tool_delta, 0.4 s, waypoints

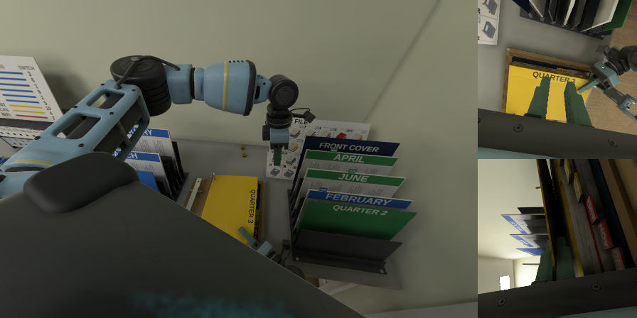R 12 617 247, -67 8 74, 10 99 -1, 2. L 122 385 384, 9 99 -14, -12 -13 -98, 22. Base. Head 30 45. Camera 681, 0 71 71, 100 0 0

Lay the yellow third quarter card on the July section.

R500501500501500500499 L632493492495515501500 B500500500
